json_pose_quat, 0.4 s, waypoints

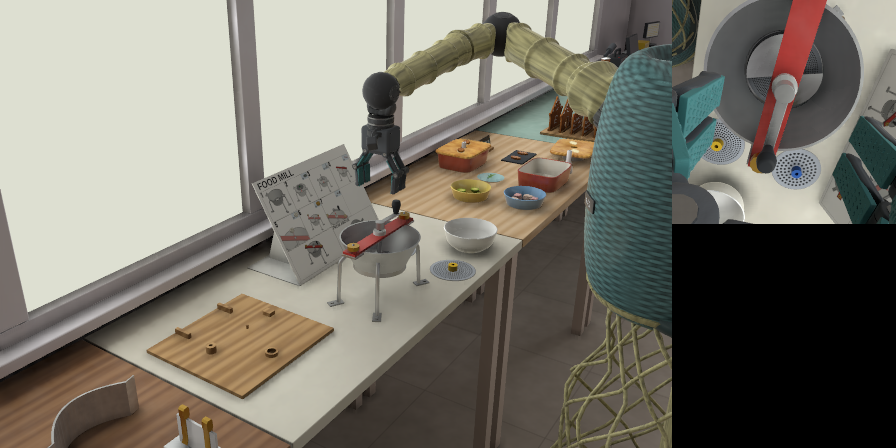R 611 -329 306, 0 0 -100, 85 -53 0, 91. Base. Camera 590 1313 916, 7 -91 -40, -100 -7 -2
{"arm": {"position": [0.611, -0.329, 0.306], "rotation": [0.001, -0.876, -0.483, -0.001], "gripper": 0.091}, "base": [0.000, 0.000, 0.000]}

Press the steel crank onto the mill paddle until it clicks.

{"arm": {"position": [0.611, -0.330, 0.237], "rotation": [0.001, -0.876, -0.483, -0.002], "gripper": 0.040}}
